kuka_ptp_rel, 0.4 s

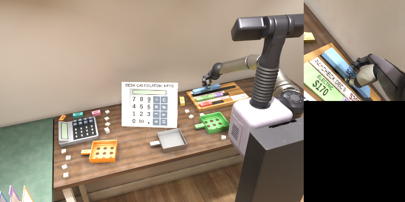R joints 102 22 44 64 -91 -31 54, 674 -130 62, 0 1 -100, 100 -1 0, 21, tips 13 21 105, 21 54 106, 5 55 105, -8 35 47. Torso joints 824. Base. Camera -584 558 995, 78 -21 -59, -29 -95 -5

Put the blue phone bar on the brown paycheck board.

PTP_REL {A1 -0.65, A2 -0.71, A3 0.16, A4 -1.30, A5 0.46, A6 -0.36, A7 0.16}
GRIP(6.5)
